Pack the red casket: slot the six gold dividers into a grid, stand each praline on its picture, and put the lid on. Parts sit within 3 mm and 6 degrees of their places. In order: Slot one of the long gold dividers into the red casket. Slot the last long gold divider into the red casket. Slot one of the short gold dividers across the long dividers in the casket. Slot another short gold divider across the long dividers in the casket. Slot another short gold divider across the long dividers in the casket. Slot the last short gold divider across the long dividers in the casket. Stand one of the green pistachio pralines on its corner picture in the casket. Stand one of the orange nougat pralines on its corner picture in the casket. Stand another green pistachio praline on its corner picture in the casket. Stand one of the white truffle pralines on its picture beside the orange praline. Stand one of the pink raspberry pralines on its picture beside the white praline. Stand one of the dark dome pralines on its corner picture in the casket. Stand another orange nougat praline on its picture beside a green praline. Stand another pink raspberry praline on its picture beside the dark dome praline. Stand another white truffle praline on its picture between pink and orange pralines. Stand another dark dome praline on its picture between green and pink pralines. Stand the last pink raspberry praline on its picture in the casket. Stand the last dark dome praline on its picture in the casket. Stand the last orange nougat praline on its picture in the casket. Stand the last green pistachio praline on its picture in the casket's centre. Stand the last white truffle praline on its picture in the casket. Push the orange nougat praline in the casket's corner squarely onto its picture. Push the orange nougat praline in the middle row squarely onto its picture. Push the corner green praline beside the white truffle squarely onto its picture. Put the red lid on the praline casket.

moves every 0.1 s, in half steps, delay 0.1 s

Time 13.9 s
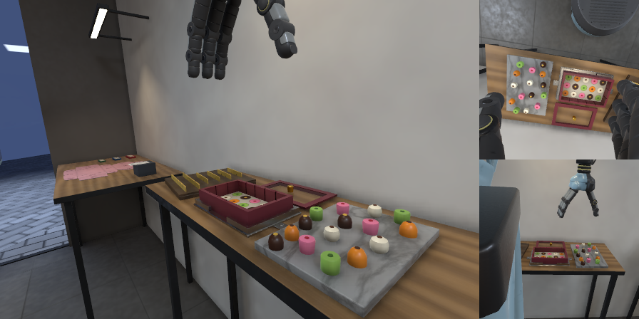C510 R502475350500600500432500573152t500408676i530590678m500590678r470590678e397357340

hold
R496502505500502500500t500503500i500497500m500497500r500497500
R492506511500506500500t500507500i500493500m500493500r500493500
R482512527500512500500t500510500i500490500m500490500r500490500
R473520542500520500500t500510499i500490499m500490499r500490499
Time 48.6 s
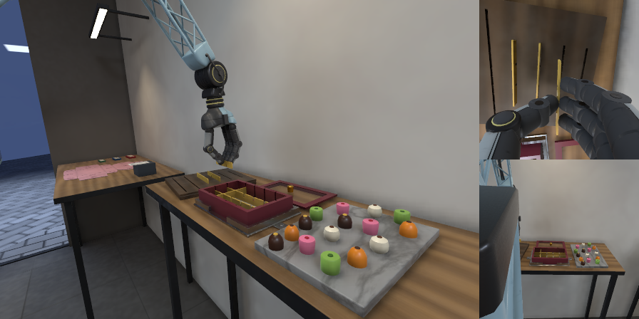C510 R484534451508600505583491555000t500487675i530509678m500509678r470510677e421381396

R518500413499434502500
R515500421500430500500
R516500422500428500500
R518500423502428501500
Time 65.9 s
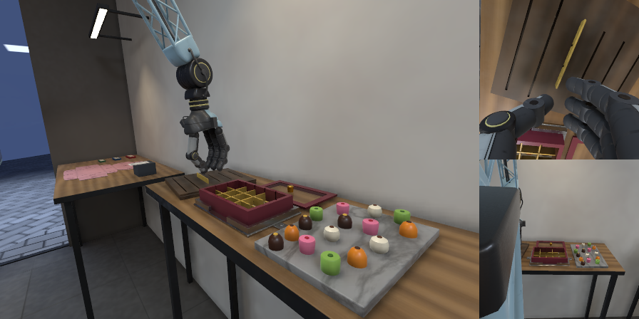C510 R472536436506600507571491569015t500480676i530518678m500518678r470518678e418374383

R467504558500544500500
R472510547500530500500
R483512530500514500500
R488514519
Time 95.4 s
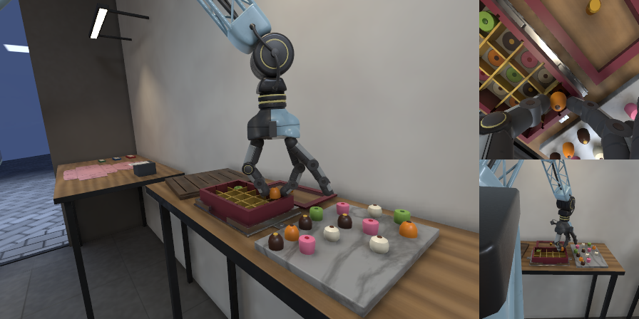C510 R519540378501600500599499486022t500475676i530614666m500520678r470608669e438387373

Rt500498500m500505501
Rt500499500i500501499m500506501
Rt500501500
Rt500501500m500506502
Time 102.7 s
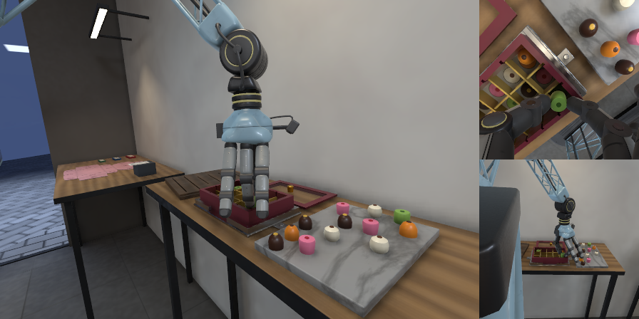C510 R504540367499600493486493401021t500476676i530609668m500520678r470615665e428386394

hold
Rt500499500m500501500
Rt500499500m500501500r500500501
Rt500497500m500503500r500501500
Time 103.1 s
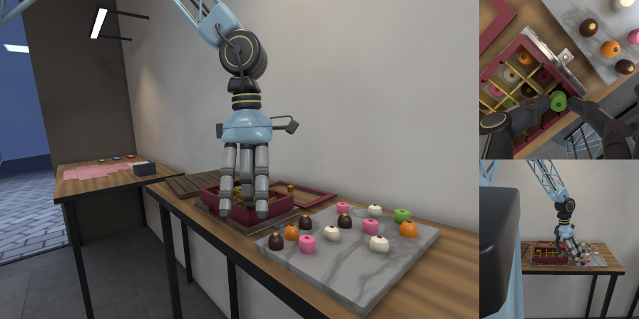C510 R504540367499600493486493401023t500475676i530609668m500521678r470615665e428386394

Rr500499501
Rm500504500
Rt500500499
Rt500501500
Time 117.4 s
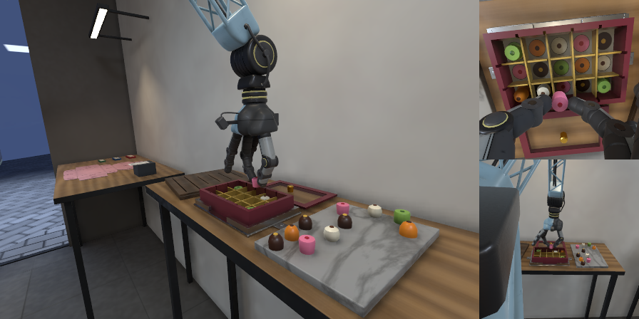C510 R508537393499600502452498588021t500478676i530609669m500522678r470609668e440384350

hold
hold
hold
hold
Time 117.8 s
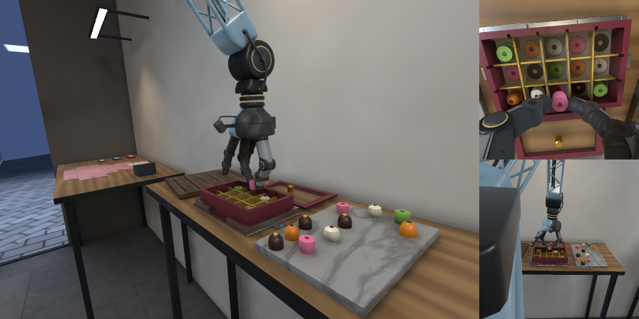C510 R507538394499600503452497587021t500478676i530609668m500522678r470609668e440385351

R500506500
R501512498
R503516500
R503516500
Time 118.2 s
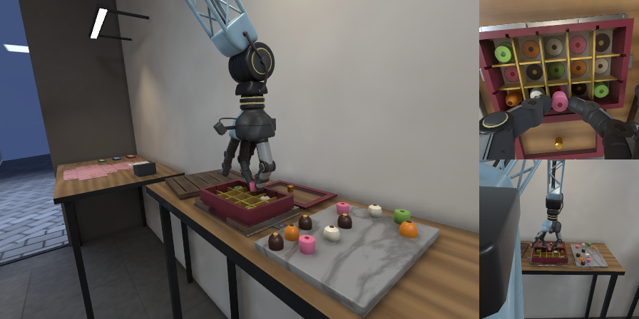C510 R508540394499600503452497587021t500478676i530609668m500522678r470609668e441385351

R500512500
Rt500502500m500496499
R499502502t500501500m500499500
Rt500499500m500501500
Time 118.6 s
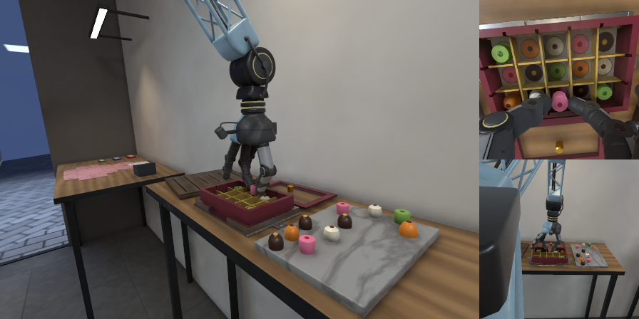C510 R508542394499600503452497588021t500478676i530609668m500522678r470609668e443387351

hold
Rt500499500m500501500
Rt500499500m500501500
Rt500497500m500503500
Rt500496500
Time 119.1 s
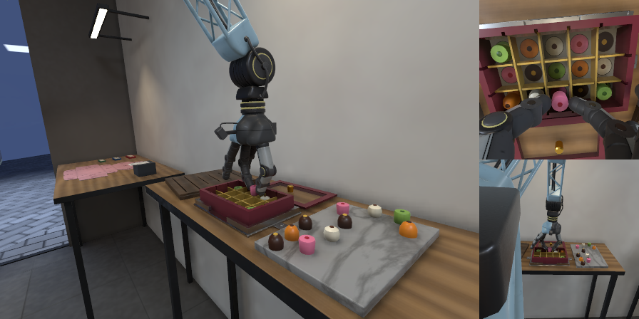C510 R508542394499600503452497588024t500476676i530609668m500524678r470609668e443387351

Ri500505497r500505497
Ri500510493r500510493
Ri500511492r500511491
Rt500499500i500509493r500509493
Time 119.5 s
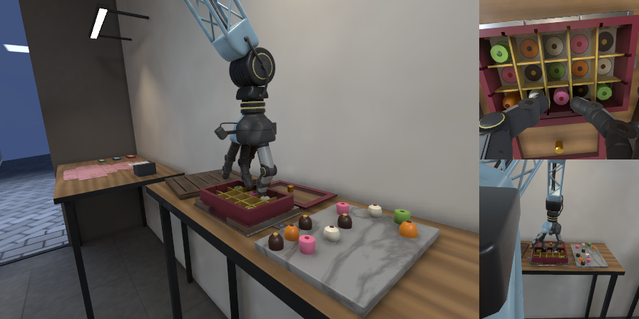C510 R508542394499600503452497587030t500473676i530614665m500526678r470614666e443387351

Ri500506495r500506495
Ri500504497r500504497
hold
Ri500501499
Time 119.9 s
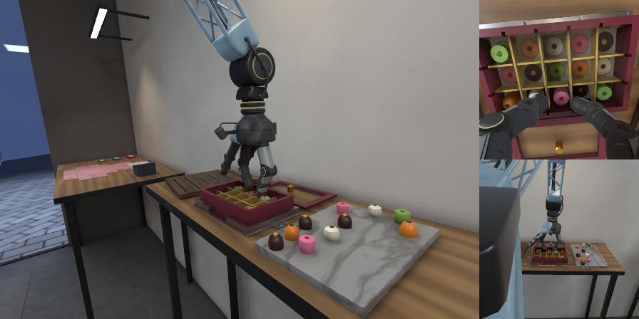C510 R508542394499600503452497587031t500472676i530625657m500526678r470624657e443387351

R500492497t500498500m500501500
R500478497
R514468485
R535468464500498500500
R560476440502496501500
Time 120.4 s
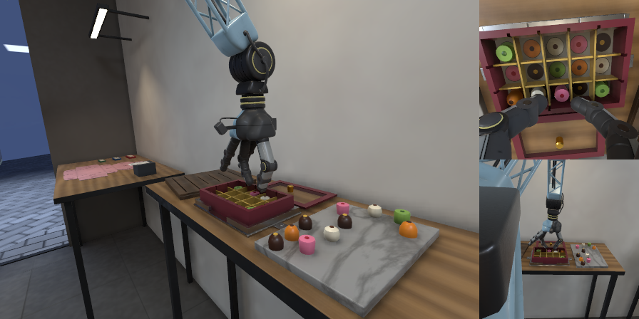C510 R508538393499600503452497587033t500470676i530624657m500527679r470624657e441385350

R571488426503494502500
R576498422503494502500
R577502421503492502500
R577500421502492501500
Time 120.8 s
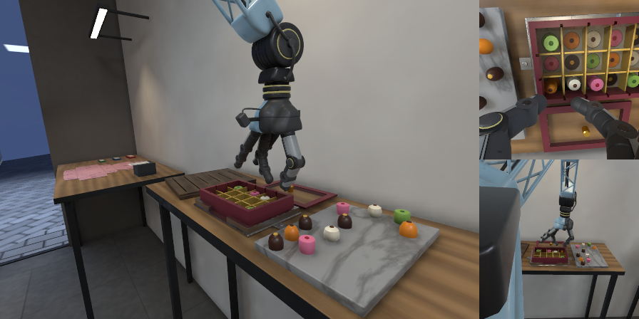C510 R522535379497600504448495586034t500470676i530624657m500527679r470624657e445389340

R576500419503490500500
R572500424503492500500
R567502431503492502500
R558506443502494501500
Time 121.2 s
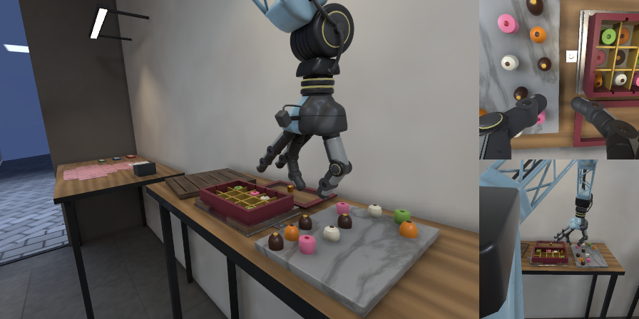C510 R537535363496600506443493582034t500470676i530624657m500527679r470624657e451398330

R543514457502496501500
R527518470
R516518482
R509512492
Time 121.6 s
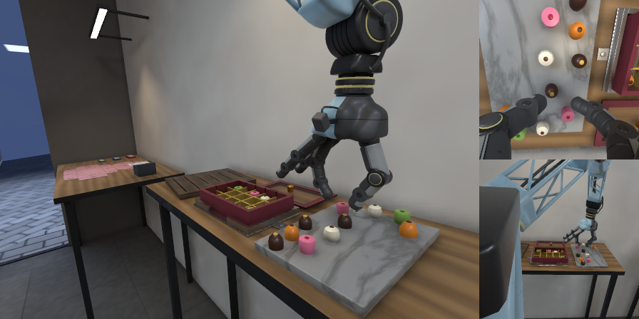C510 R546538353494600507441490580034t500470676i530624657m500527679r470624657e456406325

R501506498
hold
hold
hold
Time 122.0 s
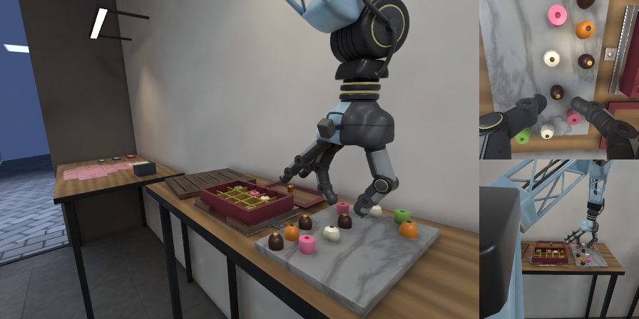C510 R547540352494600507441491580034t500470676i530624657m500527679r470624657e457408324

R500506500
R501514498
R500524500
R500530500
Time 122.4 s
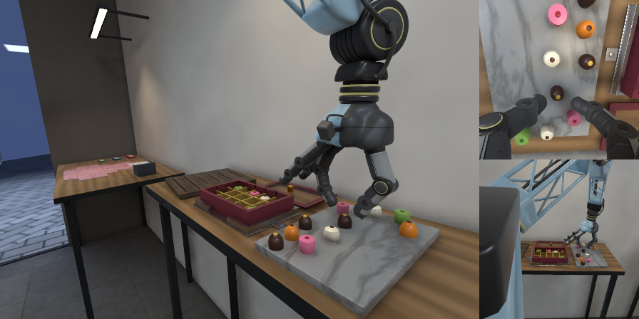C510 R548541352494600507441491580034t500470676i530624657m500527679r470624657e457408324

R499526502
R500518500t500503500m500497500
R500510500t500506500m500494500
hold
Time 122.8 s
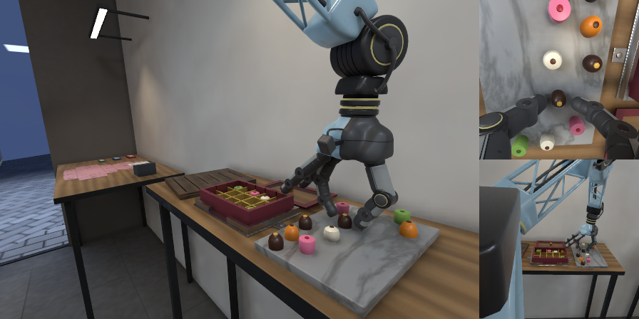C510 R548546352494600507441491580033t500470676i530624657m500527678r470624657e459411324

Rt500506500m500494500
Rt500506500m500494500
Rt500506500m500494500
Rt500502499m500496498
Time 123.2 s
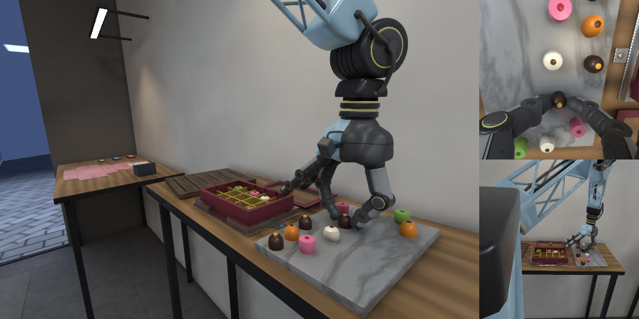C510 R548547352494600507441491580020t500477676i530624657m500521679r470624657e459411324

Rt500504498i500495505m500493497r500496503
Ri500493506r500493506
Rt500506498i500493506m500492498r500493506
R500492500i500493506r500492506
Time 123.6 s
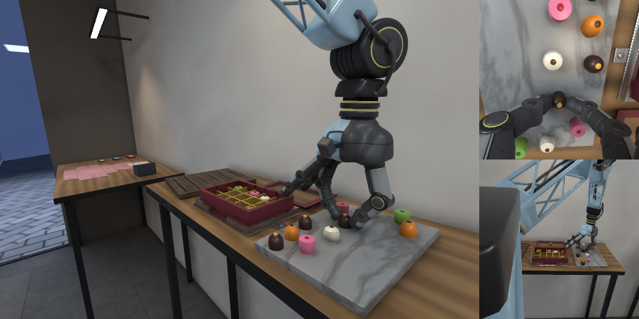C510 R548547352494600507441491580018t500478676i530621660m500519678r470621660e459411324

R500476500i500493505m500493498r500493505
R490458507500498500500i500496503
R472442517500496500500r500495503
R449448534500490500500t500505499i500498501
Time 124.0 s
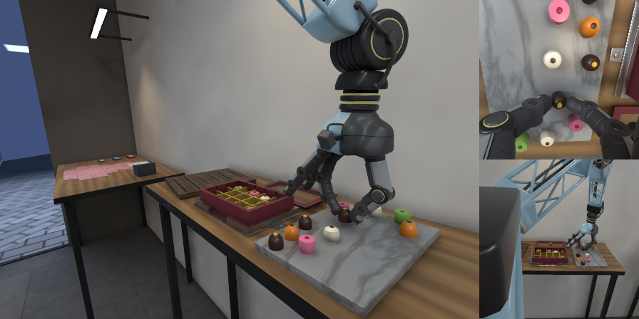C510 R547542353494600507441491580018t500478676i530613667m500519679r470613667e458409324

R424470551500484500500i500498501
R410492563500474500500e466450509
R405500566500466500500i500498501
R405500563500462500500
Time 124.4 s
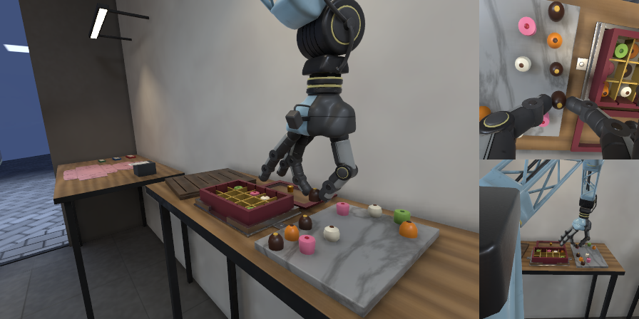C510 R534536362494600506432492573018t500478676i530611668m500519679r470609669e450397327

R406500565500462503500
R406500565500462503500
R406500565500462503500
R405498563500460500500
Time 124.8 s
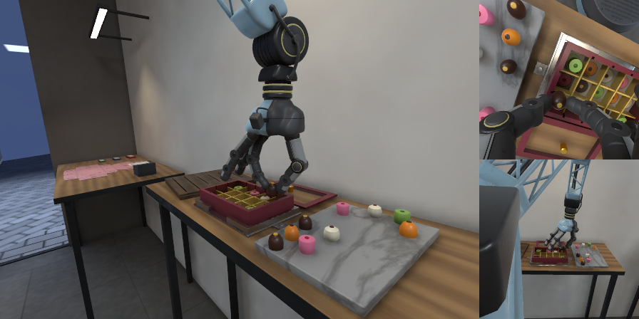C510 R514536375493600504415492552018t500478676i530609669m500519679r470609669e444389330

R406498565500460500500
R410500560500464503500
R418500556500468503500
R431500548502476501500
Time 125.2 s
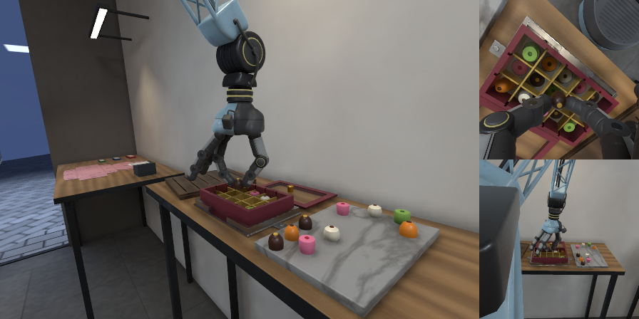C510 R495536388492600502404492527018t500478676i530609669m500519679r470609669e439383335

R441500541500484500500
R457502527499492502500
R473504520
R486504509
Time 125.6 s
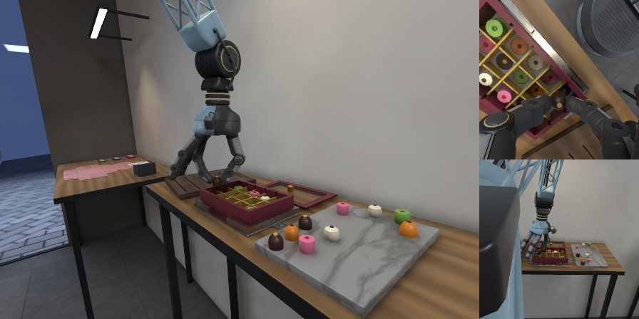C510 R483536396492600501401492514018t500478676i530609669m500519679r470609669e436380340

R495504504
R497500500502500501500
R500500500
hold
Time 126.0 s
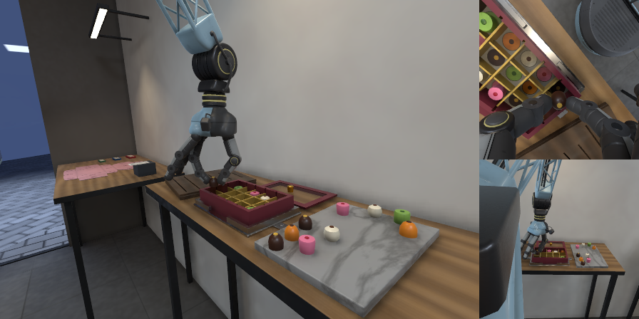C510 R481536398491600501401491514018t500478676i530609669m500519679r470609669e436380341

hold
R500506500
R499510502
R499516502
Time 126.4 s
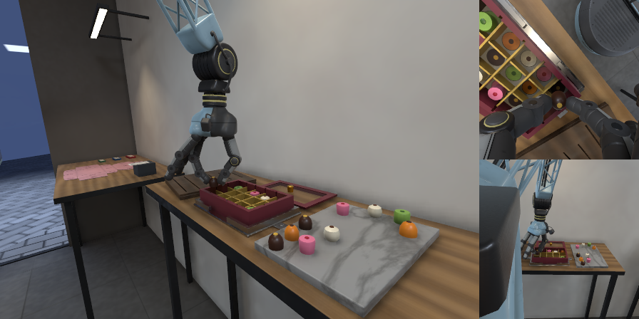C510 R481537398491600501401491514018t500478676i530609669m500519679r470609669e436380341

R500516500
R500512500
R500506500t500503499m500495499
Rt500501500m500498500
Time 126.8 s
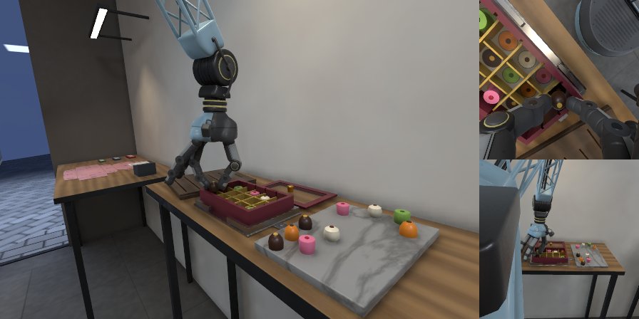C510 R481540398491600501401491514018t500478676i530609669m500519679r470609669e438382341

Rt500499500m500501500
hold
Rt500499500
Rt500499500m500501500
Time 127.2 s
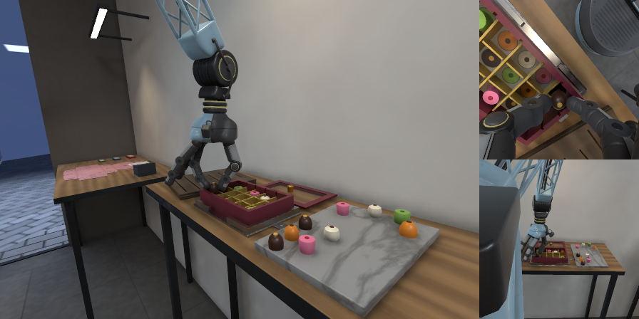C510 R481540398491600501401491514020t500477677i530609669m500521679r470609669e438382341

Rt500497500m500503500
hold
hold
Rm500503500
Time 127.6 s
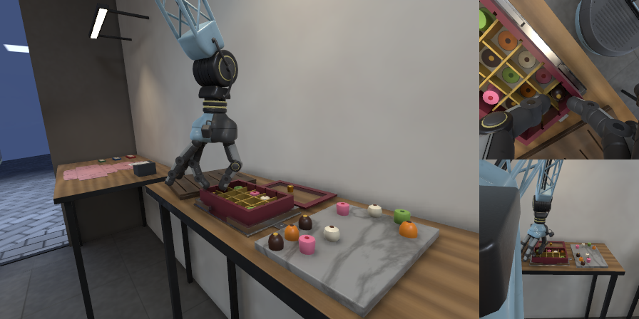C510 R481540398491600501401491514024t500475677i530609669m500522679r470609669e438382341

hold
hold
Rt500501500m500502500
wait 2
R506486495t500497499i500505497m500503500r500505497
R518474489t500495499i500510493m500504500r500510493
R547476471500504500500t500496499i500512491m500503500r500512491
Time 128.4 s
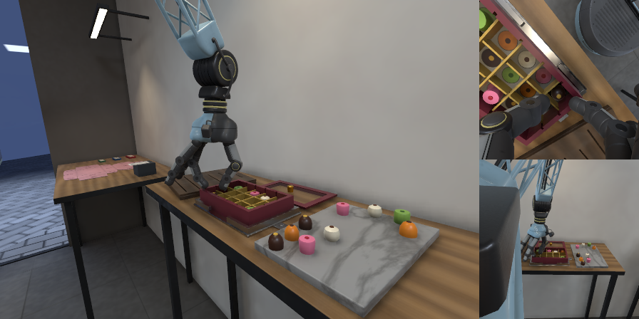C510 R481539398491600501401491514028t500474677i530610668m500525678r470610668e438382341

R577488451498508499500i500510492r500510492
R599498439500512497500
R603500437500518497500i500504497r500504497
R601500436500526497500
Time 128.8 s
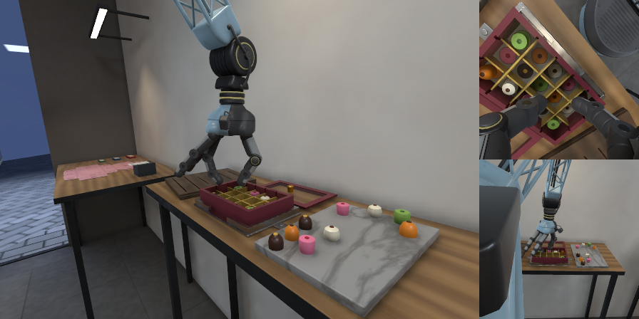C510 R495536389492600501402492519034t500470676i530622659m500528678r470622659e440384335

R603500437500532497500i500501499
R603500437498534496500
R603500437498532496500
R601500436496532495500
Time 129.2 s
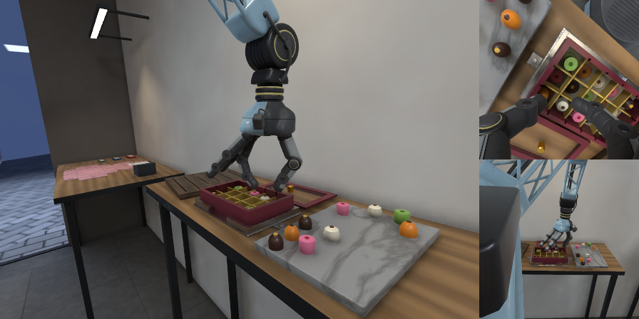C510 R516536376493600503408493538034t500470676i530624658m500528678r470625657e445391330

R601500436498532493500
R601500436498534493500
R603498437498534496500
R603500437497532498500
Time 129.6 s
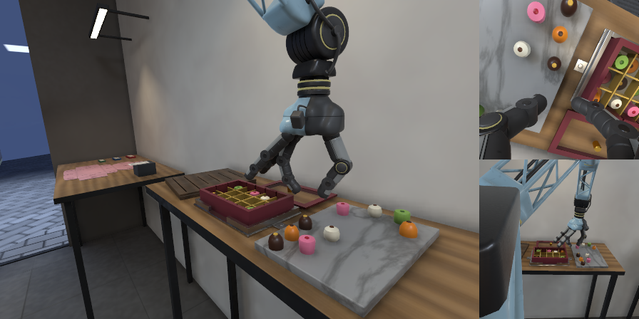C510 R537536363497600502419496559034t500470676i530624657m500528678r470625657e452399328

R601502439498532496500
R596500442496528495500
R587500445498522496500
R573508457497514498500
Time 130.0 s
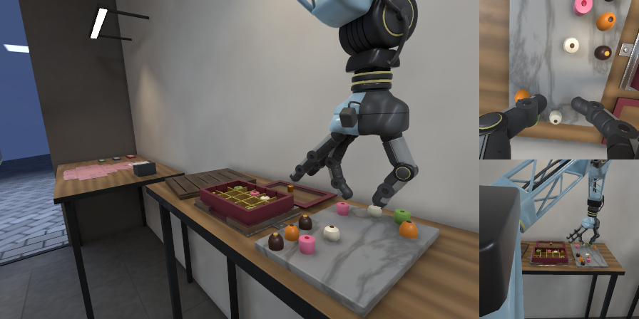C510 R557536350498600502434497575034t500470676i530624657m500528678r470625657e460411327

R555516467497510498500
R534520481
R517518490
R505512496
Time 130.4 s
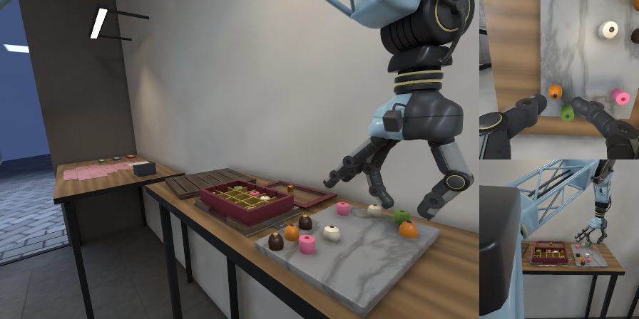C510 R569539343499600500440499580034t500470676i530624657m500528678r470625657e465422327

hold
hold
hold
hold
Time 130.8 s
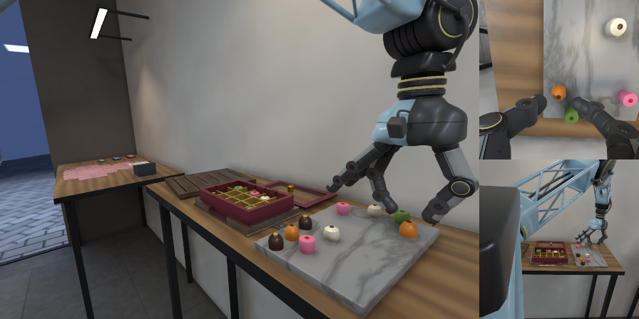C510 R570540342499600500440499580034t500470676i530624657m500528678r470625657e466423327

R501506498
R501514498
R501526498
R500532500
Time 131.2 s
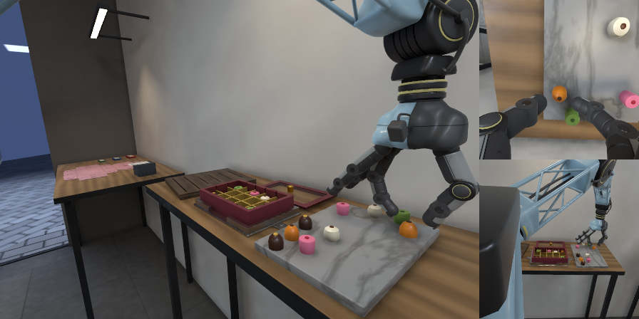C510 R570542342499600500440499580034t500470676i530624657m500528678r470625657e466424327

R497528500
R499520502t500502500m500497500
R500508500t500505500m500494500
R500504500
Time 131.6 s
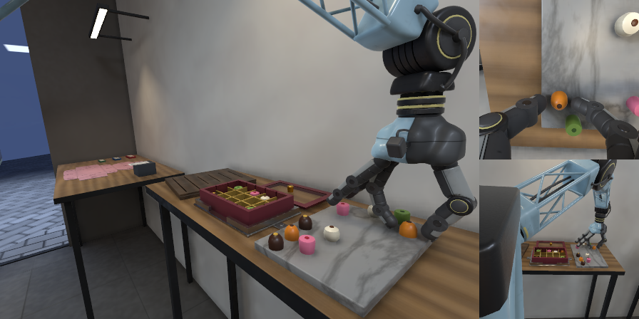C510 R570547342499600500440499580032t500471676i530624657m500527678r470625657e467426327

Rt500505500m500494500
Rt500505500m500494500
Rt500500501m500494499
Rt500501500m500497499
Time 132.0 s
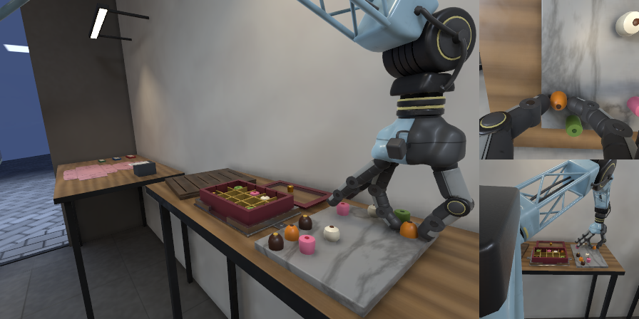C510 R570547342499600500440500580022t500475676i530624657m500521679r470625657e468427327

Rt500504498i500496504m500494497r500498502
Ri500493506r500494505
Rt500506498i500493506m500494498r500493506
R500492500t500505499i500494505m500495499r500493505
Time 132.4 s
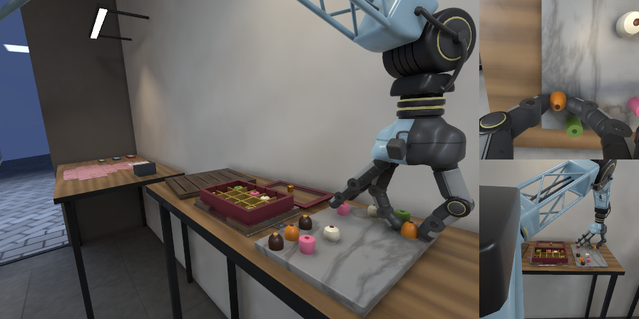C510 R570548342499600500440500580020t500475676i530620661m500519677r470621660e468427327

R500476500i500494505m500496499r500494505
R492454504r500495504
R474436511i500499501r500495503
R449442521r500499500e462428491
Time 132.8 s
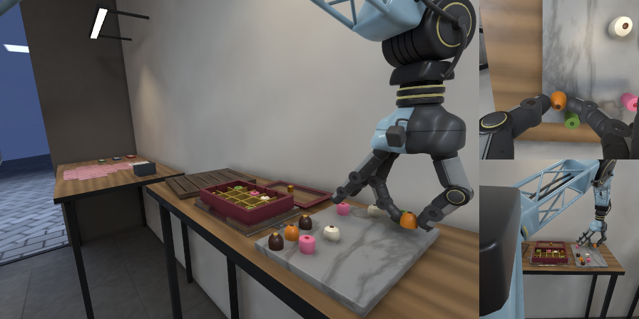C510 R569542342499600500440500580020t500476676i530614666m500520678r470614666e466424327

R421466535r500500499e455420493
R402490544502500501500i500501499r500497502e452420501
R395500549
R392500546
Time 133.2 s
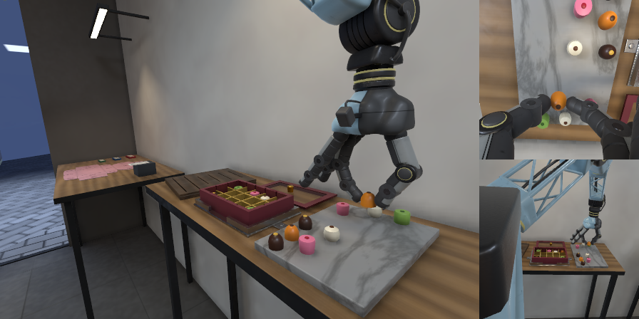C510 R553536350500600501440500580020t500476676i530614666m500520678r470611667e458408326

R393500545
R395498546
R395498546
R395500546
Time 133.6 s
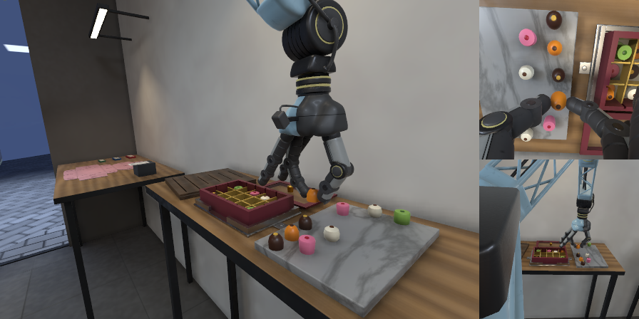C510 R531536359500600501440500580020t500476676i530612668m500520678r470609669e448394330

R395500546
R399500544
R407498540
R422502534
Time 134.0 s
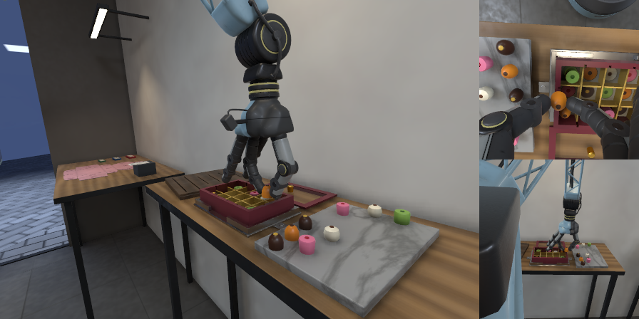C510 R511536368500600501440500580020t500476676i530612668m500520678r470608669e438383335

R438508529
R457512520
R474514511
R488512503
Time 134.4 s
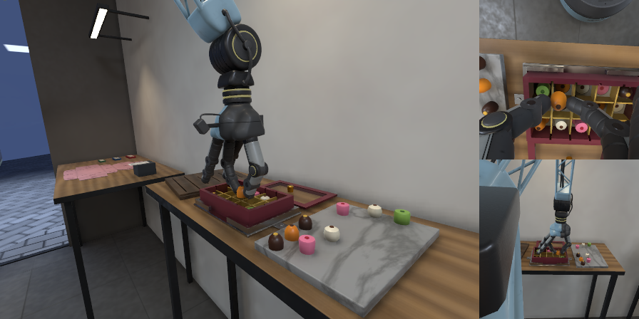C510 R499537374500600501440499580020t500476676i530612668m500520678r470608669e434379339

hold
hold
hold
hold
R500506503
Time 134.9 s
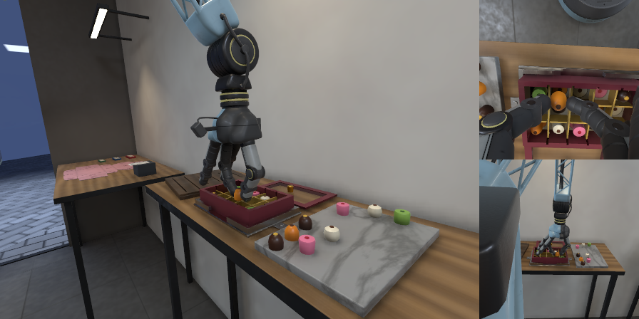C510 R498538374499600501440499580020t500476676i530612668m500520678r470608669e434379340

R500512503
R500516503
R500516500
R499512502
